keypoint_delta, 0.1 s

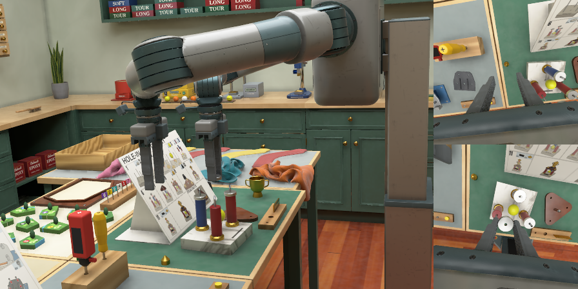R -31 424 1490, 1 100 1, 33 -1 94, 36. L -191 406 1389, 0 100 0, 33 0 94, 52. Base. Camera 642, -1 22 98, 100 6 0

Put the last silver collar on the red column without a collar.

R496528470503499508496501489 L500500500 B500500500
